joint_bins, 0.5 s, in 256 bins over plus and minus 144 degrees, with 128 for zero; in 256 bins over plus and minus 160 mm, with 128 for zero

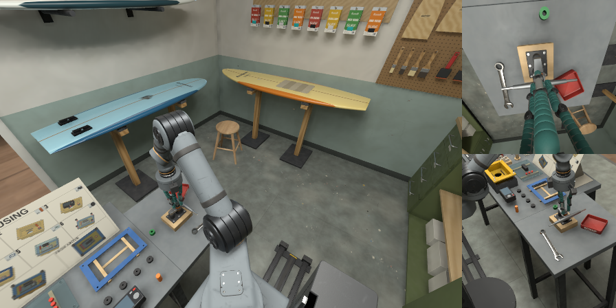R joints 49 -37 42 105 -10 38 -149, 527 -201 105, 0 0 -100, 80 60 0, 24. Torso joints 827. Base. Camera -9 100 853, 46 -63 -63, -81 -59 0

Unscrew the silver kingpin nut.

124 134 127 130 128 126 174 48 128 128 128 128
